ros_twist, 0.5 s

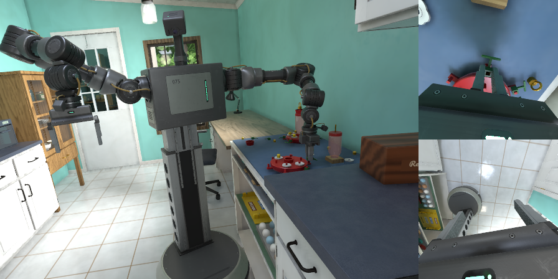R 316 -471 309, 0 0 -100, 0 -100 0, 110. L 368 482 56, 0 0 -100, 92 -39 0, 15. Base. Camera 1171 -406 481, -88 40 -25, 44 89 -10

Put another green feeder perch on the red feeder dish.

right_twist: {linear: {x: 0.000, y: 0.000, z: 0.000}, angular: {x: 0.00, y: 0.00, z: 0.00}}
right_gripper: {position: 0.110}
left_twist: {linear: {x: 0.001, y: -0.001, z: -0.023}, angular: {x: 0.00, y: 0.00, z: 0.00}}
left_gripper: {position: 0.008}
cmd_vel: {linear: {x: 0.000, y: 0.000}, angular: {z: 0.000}}
